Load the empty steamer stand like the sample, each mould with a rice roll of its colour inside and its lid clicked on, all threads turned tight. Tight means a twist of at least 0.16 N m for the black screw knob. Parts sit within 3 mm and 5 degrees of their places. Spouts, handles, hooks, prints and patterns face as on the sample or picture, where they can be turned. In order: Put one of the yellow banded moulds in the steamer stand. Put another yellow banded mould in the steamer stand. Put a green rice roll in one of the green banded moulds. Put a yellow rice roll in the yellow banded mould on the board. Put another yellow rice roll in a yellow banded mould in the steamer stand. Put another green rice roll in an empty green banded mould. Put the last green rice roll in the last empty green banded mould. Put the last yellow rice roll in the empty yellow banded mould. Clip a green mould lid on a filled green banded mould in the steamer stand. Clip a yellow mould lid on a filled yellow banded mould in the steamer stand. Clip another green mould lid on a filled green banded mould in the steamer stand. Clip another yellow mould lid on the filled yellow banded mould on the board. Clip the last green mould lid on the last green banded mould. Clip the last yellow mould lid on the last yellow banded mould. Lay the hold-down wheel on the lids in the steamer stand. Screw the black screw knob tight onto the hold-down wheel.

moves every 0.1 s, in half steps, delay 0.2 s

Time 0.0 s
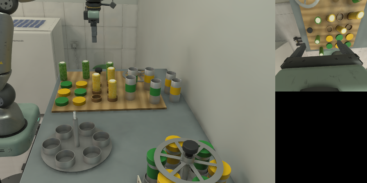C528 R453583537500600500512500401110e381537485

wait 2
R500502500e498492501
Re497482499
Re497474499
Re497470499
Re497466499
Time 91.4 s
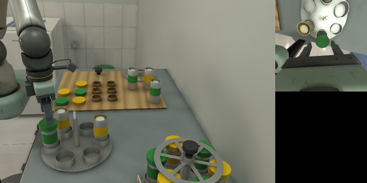C528 R436608407501600501546500411067e395494467

B500506500
B500518500
B500532500
B500544500
B500553499
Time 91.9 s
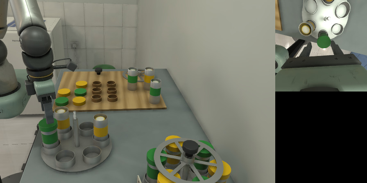C528 R436608410501600501546500411067e395494470

B500558499
B500560500
B500557500
B500552500
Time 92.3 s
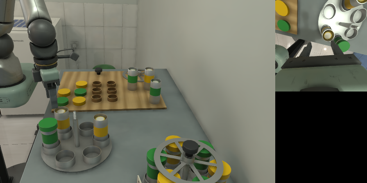C528 R433608433501600501546500411067e392494492

B500544500
B500533500
B500520499
hold
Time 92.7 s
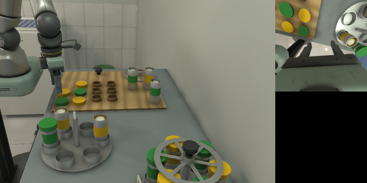C528 R430608457501600500546500411067e389494516

hold
hold
hold
hold
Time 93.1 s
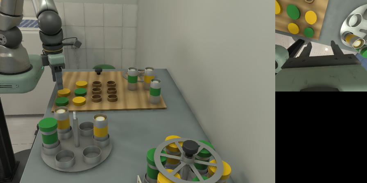C528 R429608462501600500546500411067e388494521

hold
R497508518
R493518538500500500503
R490528562
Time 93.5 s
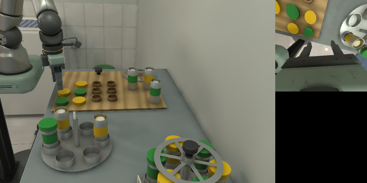C528 R429608461501600501546500411067e388494520

R486538582
R483544593499500503500
R484546595
R485548591
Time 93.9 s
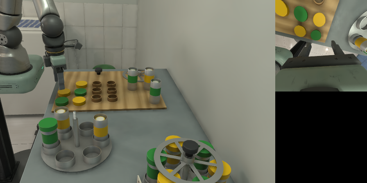C528 R427614474501600501546500411070e385493524

R486550582
R491544557
R495532529
R497516509
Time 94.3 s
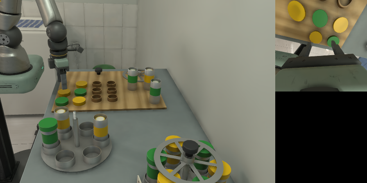C528 R423625494500600500546500411070e384492528

R501504502
hold
R500500500
R500502500
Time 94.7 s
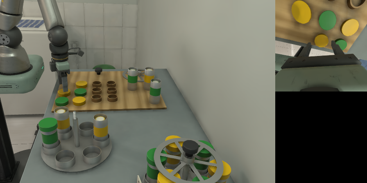C528 R423630498500600500546500411070e387493529

R500510500
R502520499
R501528497
R502532499
R500526500
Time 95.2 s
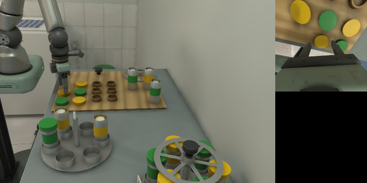C528 R423632498500600500546500411070e390494528

R500514500
hold
hold
R500500500501500502460
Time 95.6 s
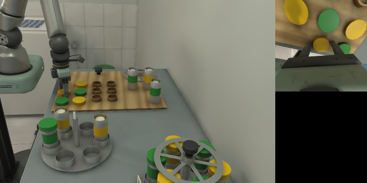C528 R423638498500600500546500411070e396497526

R500500500501500502460
R500500500500500500460
R500500500499500498490
R500498500500500500490
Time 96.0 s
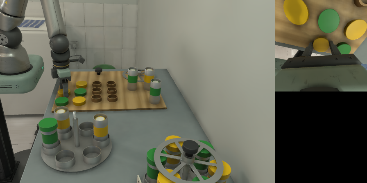C528 R423638498499600500546501411054e396497526

R499484498500500500490
R501468491
R508456466
R517450440e481492500
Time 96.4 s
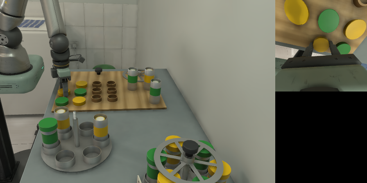C528 R423636498500600500546500411054e395496527

R519454421e495498491
R522458411
R522462405
R523462407
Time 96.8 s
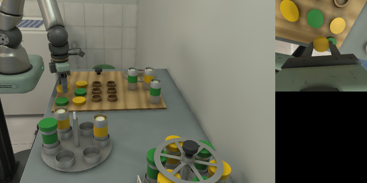C528 R426626486500600500546500411054e390494526

R523462407
R523462407
R523462407
R525464406
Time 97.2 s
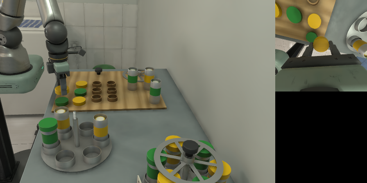C528 R431617465500600500546500411054e394497520

R525466406
R523468407e537530459
R522474409
R520484418
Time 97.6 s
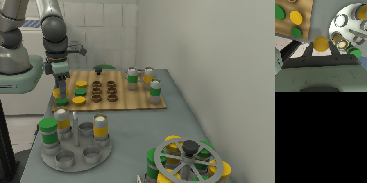C528 R437609444500600500546501411054e400501511

R514500445
R507512475
R503510491
hold
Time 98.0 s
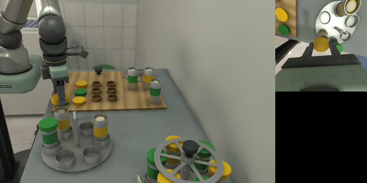C528 R441605427500600501546501411054e407508502

hold
hold
R500516500
R500530500
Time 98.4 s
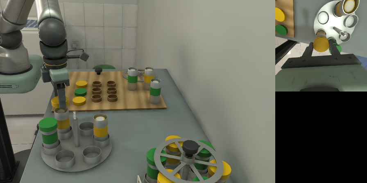C528 R441607426500600500546500411054e408509500

R500534500
R500528500
R500522500
R500520500
